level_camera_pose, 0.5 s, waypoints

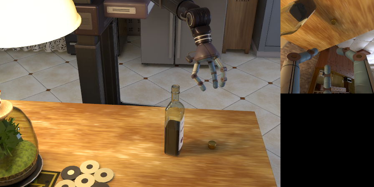R 246 607 1037, 19 82 -54, 97 -10 20, 58, tips 0 -37 147, 32 18 146, -32 19 146. Camera 867, -1 52 85, 100 2 0
R562652509519582446597490520058t500500500i500500500m500500500

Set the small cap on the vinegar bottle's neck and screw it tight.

R561683509519583448598490520058
